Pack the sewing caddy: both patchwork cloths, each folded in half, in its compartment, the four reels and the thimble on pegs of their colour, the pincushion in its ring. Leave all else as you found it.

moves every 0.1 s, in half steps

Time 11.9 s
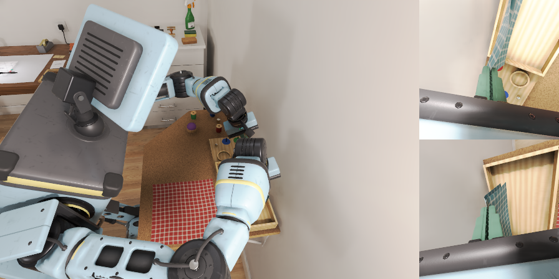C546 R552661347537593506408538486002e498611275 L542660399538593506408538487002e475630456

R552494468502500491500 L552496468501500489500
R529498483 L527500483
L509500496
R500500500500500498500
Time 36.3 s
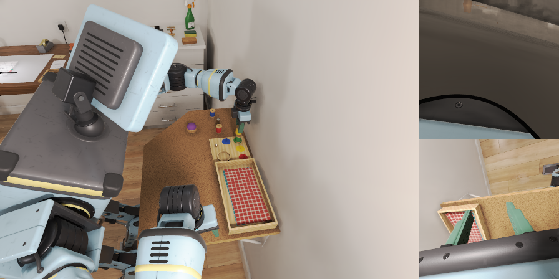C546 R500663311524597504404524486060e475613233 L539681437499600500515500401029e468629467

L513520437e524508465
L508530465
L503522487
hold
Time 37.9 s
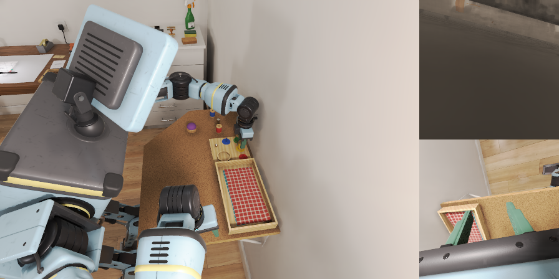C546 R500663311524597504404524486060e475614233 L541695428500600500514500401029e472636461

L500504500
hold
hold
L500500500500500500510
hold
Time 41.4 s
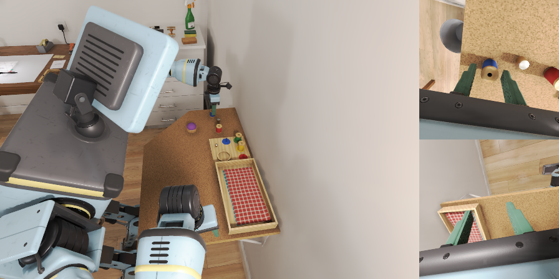C546 R500663311524597504404524486060e475614233 L509696491499600500515500401045e433635495

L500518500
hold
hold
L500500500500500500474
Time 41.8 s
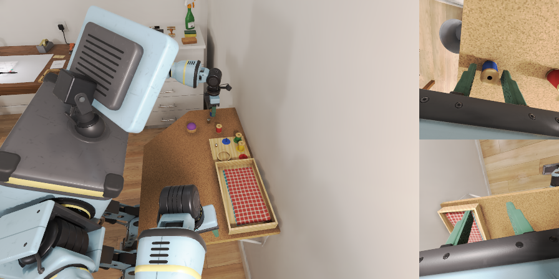C546 R500663311524597504404524486060e475614233 L509698491499600500515500401045e433635495

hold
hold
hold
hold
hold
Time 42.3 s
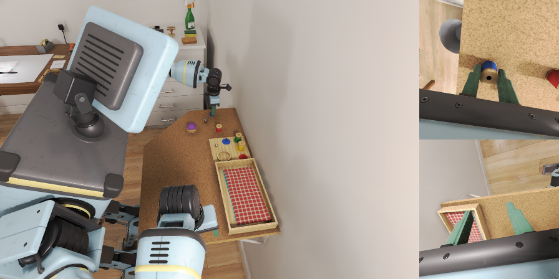C546 R500663311524597504404524486060e475614233 L509698491499600500515500401029e433635495

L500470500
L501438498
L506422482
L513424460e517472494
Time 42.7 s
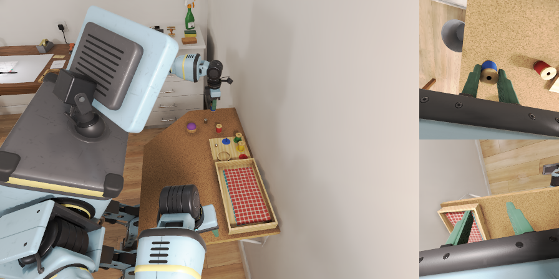C546 R500663311524597504404524486060e475614233 L509685488500600500515500401029e433632495

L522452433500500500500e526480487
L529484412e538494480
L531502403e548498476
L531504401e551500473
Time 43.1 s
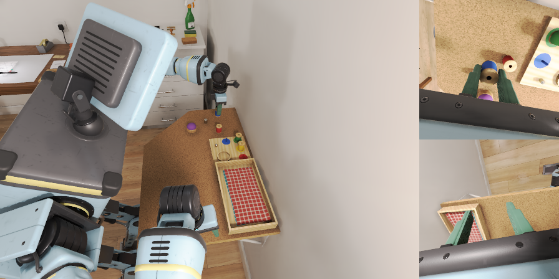C546 R500664311524597504404524486060e475613233 L515681469499600500515500401029e441630491

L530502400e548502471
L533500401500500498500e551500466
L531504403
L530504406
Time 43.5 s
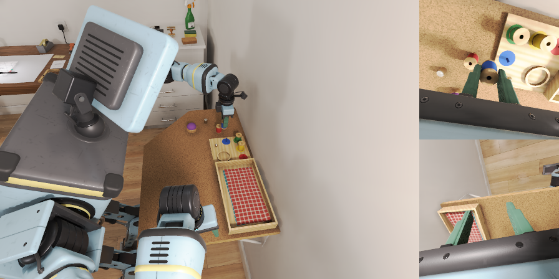C546 R500663311524597504404524486060e475614233 L522682447500600500515500401029e453630483

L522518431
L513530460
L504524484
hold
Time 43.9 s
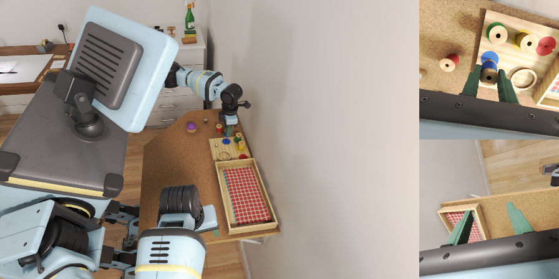C546 R500663311524597504404524486060e475614233 L525686440499600500515500401029e459632478

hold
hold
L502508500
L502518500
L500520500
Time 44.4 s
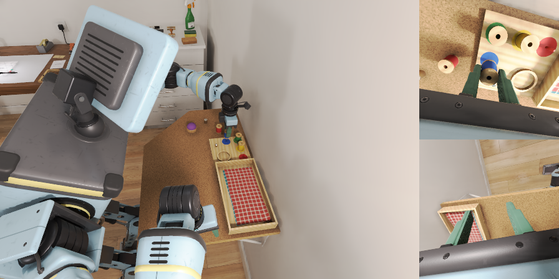C546 R500663311524597504404524486060e475614233 L525688440500600500515500401029e459633478

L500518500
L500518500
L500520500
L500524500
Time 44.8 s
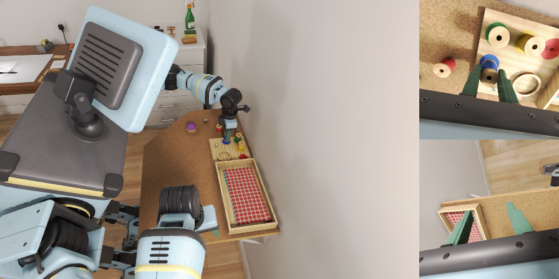C546 R500663311524597504404524486060e475614233 L525692440500600500515500401029e459635478

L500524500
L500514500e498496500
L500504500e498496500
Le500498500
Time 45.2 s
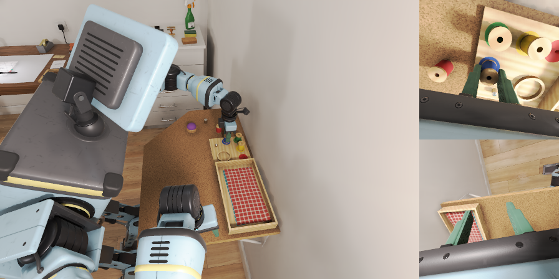C546 R500663311524597504404524486060e475613233 L525695440500600500515500401029e458636478

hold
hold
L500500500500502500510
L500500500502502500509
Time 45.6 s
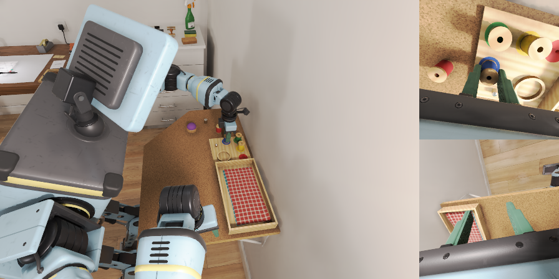C546 R500663311524597504404524486060e475614233 L525695440500600500515500401034e459636478

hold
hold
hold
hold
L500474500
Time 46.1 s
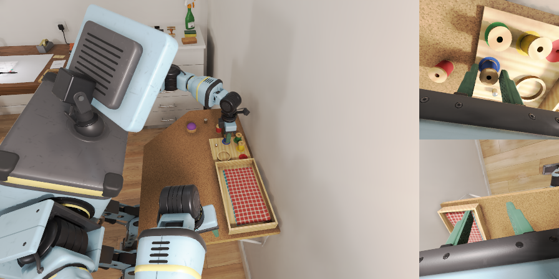C546 R500663311524597504404524486060e475614233 L525695440500600501514501401038e459636478

L499448504498498500504
L491440523
L479450547500500500509
L471472567
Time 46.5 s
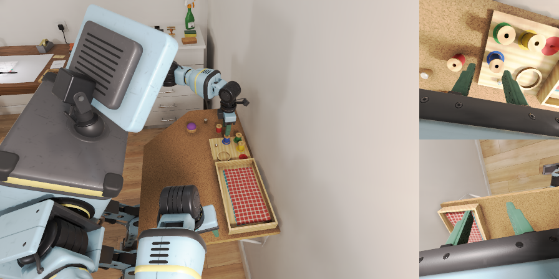C546 R500663311524597504404524486060e475614233 L523684445500600500515500401049e455632481

L468498576500500500503
L471508567e456498532
L479506549
L488502526
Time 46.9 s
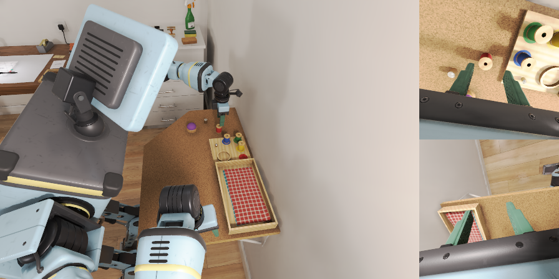C546 R500663311524597504404524486060e475613233 L517684459500600500515500401052e446631488

hold
hold
hold
L502522500
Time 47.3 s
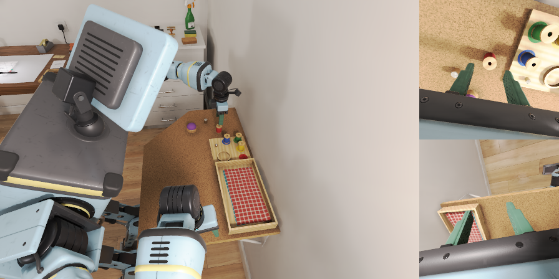C546 R500663311524597504404524486060e475613233 L516685460500600500515500401052e445631489

L502542500500500502497
L500548500
L500542500500500500496
L500536500
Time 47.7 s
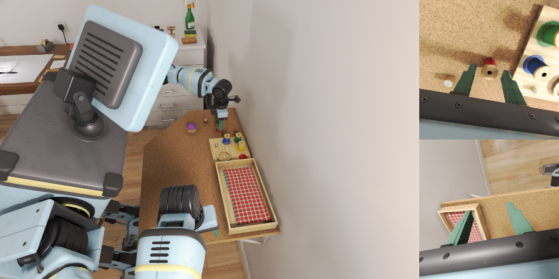C546 R500663311524597504404524486060e475613233 L516695460499600500515500401045e446635488

L500530500
L500518500
hold
hold
L500500500500500500473
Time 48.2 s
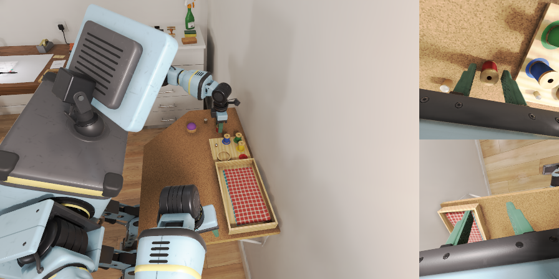C546 R500663311524597504404524486060e475613233 L516698460499600500515500401045e446637488

hold
hold
hold
hold
hold
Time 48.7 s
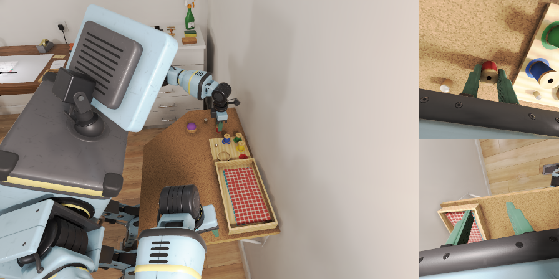C546 R500663311524597504404524486060e475613233 L516698460499600500515500401028e446637488

L500472500
L501440498e500472502
L509422485e511464495
L518424467
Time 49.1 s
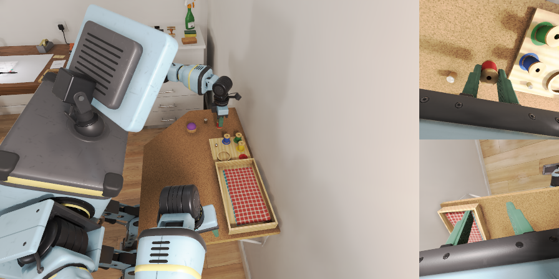C546 R500663311524597504404524486060e475614233 L517687459500600500515500401028e446632488

L535450442
L546480422
L552498411
L552502411e561496439
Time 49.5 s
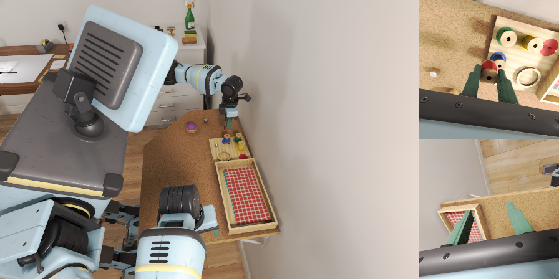C546 R500663311524597504404524486060e475614233 L526681443499600500515500401028e459630478

L550504413500500498500e558494436
L550504413
L550504413
L549504417
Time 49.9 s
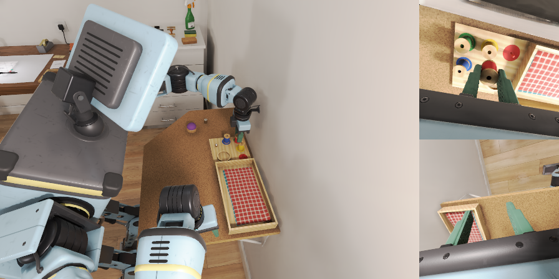C546 R500663311524597504404524486060e475613233 L537681424499600500515500401028e471630462

L536518439
L520530466
L507522488
hold
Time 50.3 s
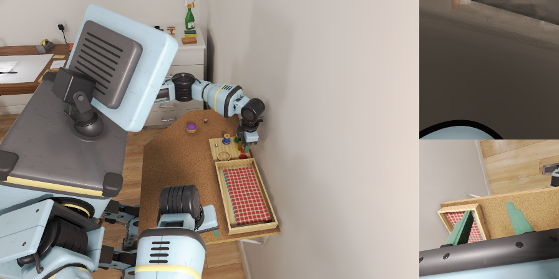C546 R500663311524597504404524486060e475613233 L542686414499600500515500401028e476632453

hold
L500500500
L500502500
L504508499502500500500
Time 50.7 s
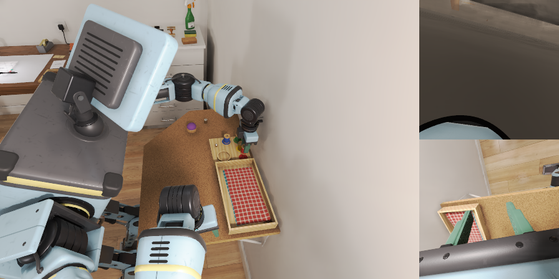C546 R500663311524597504404524486060e475613233 L543686414499600500515500401028e476632453

L506516500501500498500
L504518501
L502518501
L500518500
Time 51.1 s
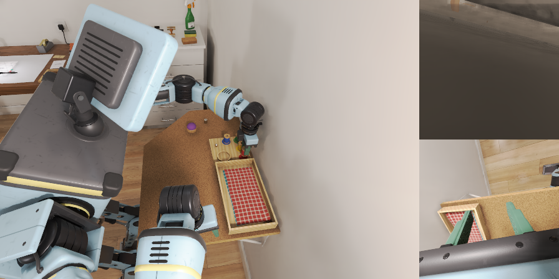C546 R500663311524597504404524486060e475613233 L543690414500600501515500401028e477634452

L500522500
L500526500e500506500
L500524500
L500514500
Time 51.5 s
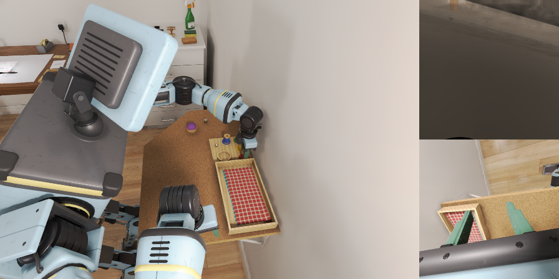C546 R500663311524597504404524486060e475613233 L543695414500600501515501401028e476636452

hold
hold
hold
L500500500500500500510
hold
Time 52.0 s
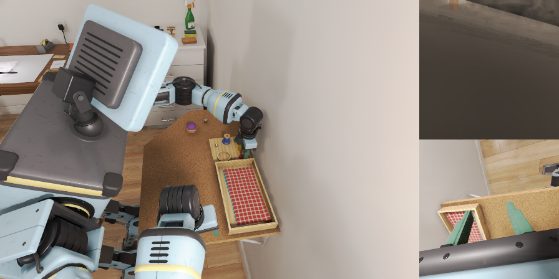C546 R500663311524597504404524486060e475613233 L543695414500600501515500401037e476636452

hold
hold
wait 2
L500468500
L497438505
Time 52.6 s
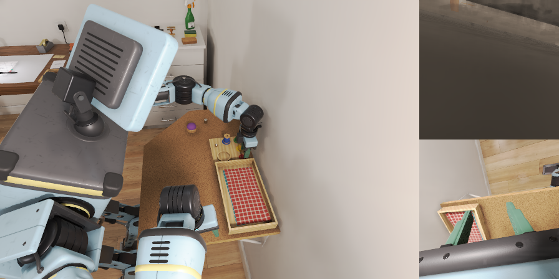C546 R500663311524597504404524486060e475613233 L543691415501600500515500401038e476635452

L479438532
L457460560
L444484580e453488582
L439502585e439496585
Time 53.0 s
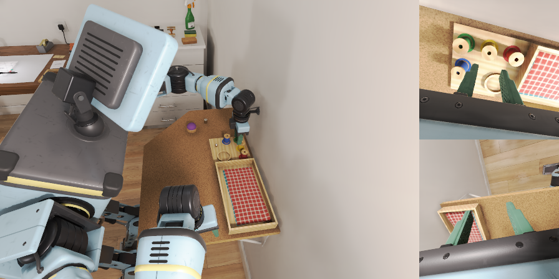C546 R500663311524597504404524486060e475614233 L534684428501600501515501401038e469631465

L438508588e436502580
L439510587499500502503e430506573
L438512588e426506568
L438510590e423502563
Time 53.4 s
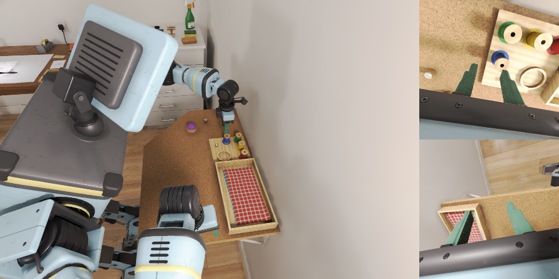C546 R500663311524597504404524486060e475614233 L520686448501600500515500401041e454632482

L436510590
L436508590
L438510588
L440510583
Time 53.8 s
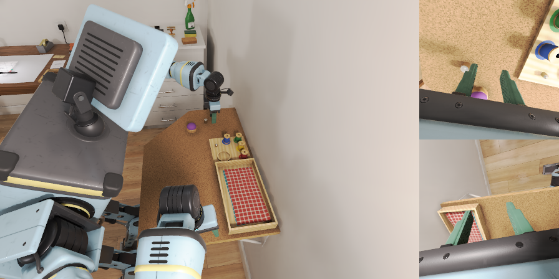C546 R500663311524597504404524486060e475614233 L506688467501600500515500401041e437632493

L450508570
L462506553
L479502530
L494500510
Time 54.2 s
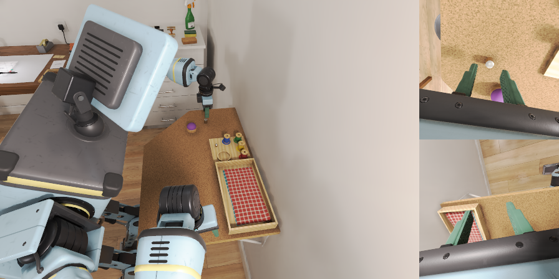C546 R500663311524597504404524486060e475614233 L500689477501600500515500401041e426633498

hold
hold
L500520500
L500538498500500502497
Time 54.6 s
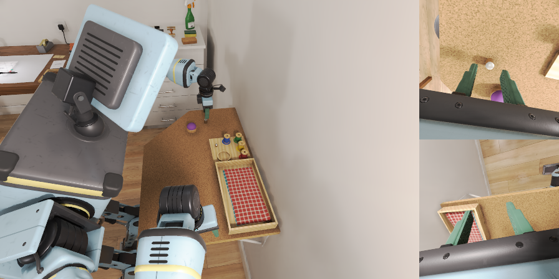C546 R500663311524597504404524486060e475614233 L499692477500600500515500401041e426633498

L500546498e502504500
L500542500500500500496
L500534500
L500530500
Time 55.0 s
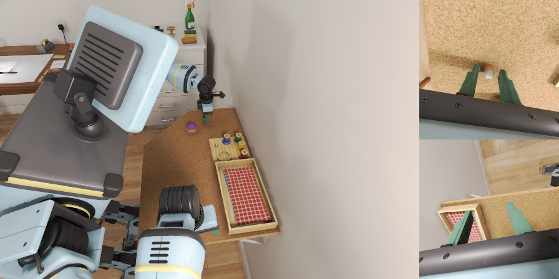C546 R500663311524597504404524486060e475614233 L499700477499600500515500401034e427635497

L500518500
hold
hold
L500498500500500500475
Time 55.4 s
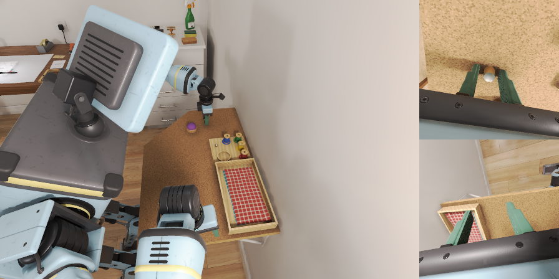C546 R500663311524597504404524486060e475614233 L499702477500600500515500401034e427636497

hold
L500500500
hold
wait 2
L500474500
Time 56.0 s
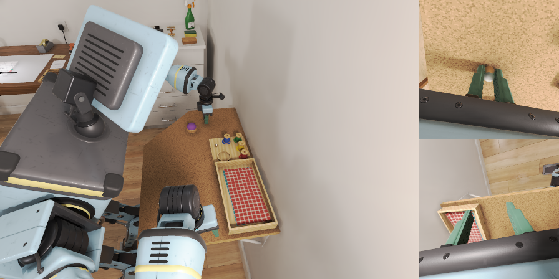C546 R500663311524597504404524486060e475614233 L499702477500600500515500401018e427636497

L500444498
L505424486
L509424471
L516448442
